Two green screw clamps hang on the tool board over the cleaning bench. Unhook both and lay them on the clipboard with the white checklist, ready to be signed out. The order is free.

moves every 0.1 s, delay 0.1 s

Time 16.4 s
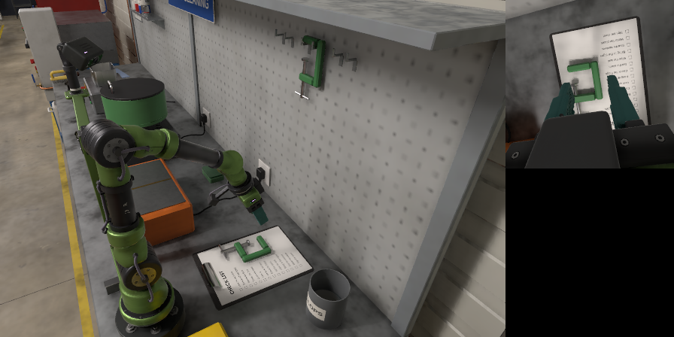C533 R506662443538590520544501410046e432574386

R509451508508500485500
R510451508508500485500
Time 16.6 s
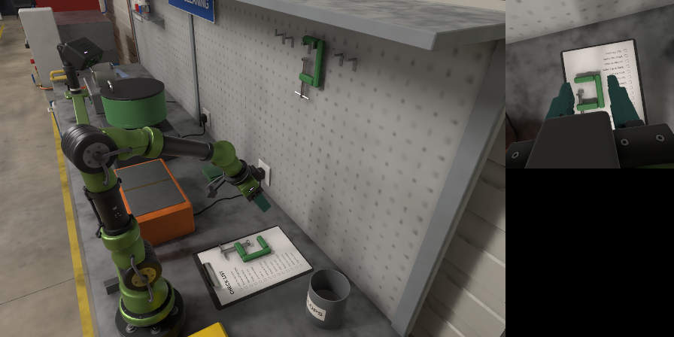C533 R508651444549584526545501411046e425574382

R510451508508499484500
R510451509508499484500
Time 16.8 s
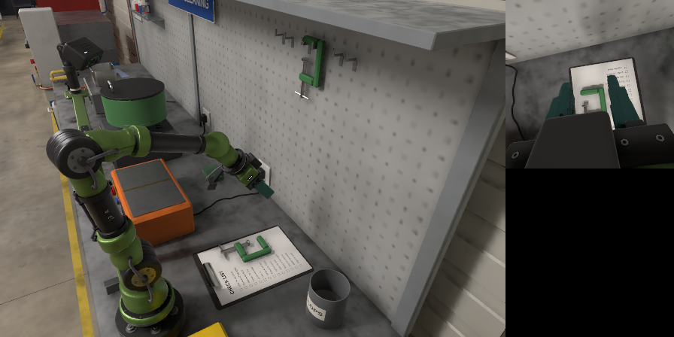C533 R510640446558576530545501411046e420575379

R510451509508500484500
R510450509508500484500
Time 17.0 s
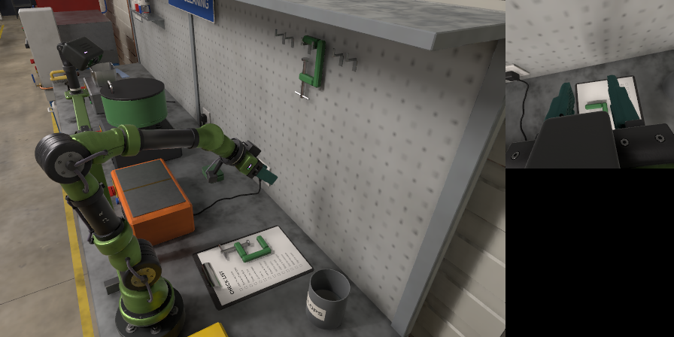C533 R512629448566566535546501411046e416576378

R510450510508499485500
R511450510508499485500
